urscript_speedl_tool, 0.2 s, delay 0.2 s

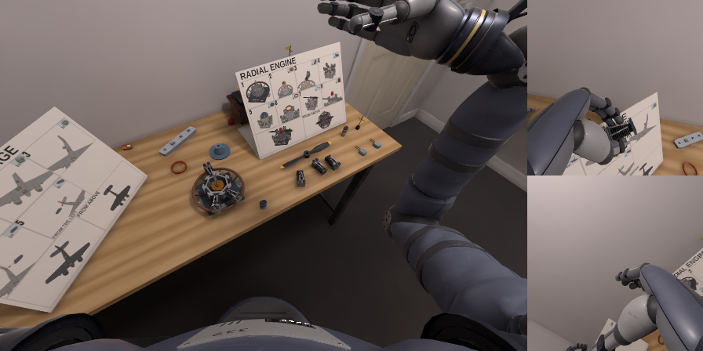R 99 94 331, -99 -5 -11, -11 -5 99, 96, tips 15 -12 123, 21 106 124, 4 106 125, -13 107 122, -28 104 102. L -555 293 254, 40 73 56, 82 0 -58, 19, tips 14 -29 124, 23 -63 125, 6 -64 125, -10 -43 56, -22 -42 51. Base. Head 0 54. Camera 625, 0 81 58, 100 0 0

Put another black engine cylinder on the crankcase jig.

speedl(in_tool([0.000, 0.000, 0.000, 0.00, 0.00, 0.00]), a=5) # right
rq_move(0) # right
set_thumb([0.000, 0.000, 0.000]) # right
set_index([0.000, 0.000, 0.000]) # right
set_middle([0.000, 0.000, 0.000]) # right
set_ring([0.000, 0.000, 0.000]) # right
set_little([0.000, 0.000, 0.000]) # right
speedl(in_tool([0.043, 0.102, 0.249, -0.39, -0.04, 0.43]), a=5) # left
rq_move(244) # left
set_thumb([0.000, 0.000, 0.000]) # left
set_index([0.000, 0.000, 0.000]) # left
set_middle([0.000, 0.000, 0.000]) # left
set_ring([0.000, 0.000, 0.000]) # left
set_little([0.000, 0.000, 0.000]) # left
set_base([0.000, 0.000, 0.00])
set_head([0.00, 0.00])
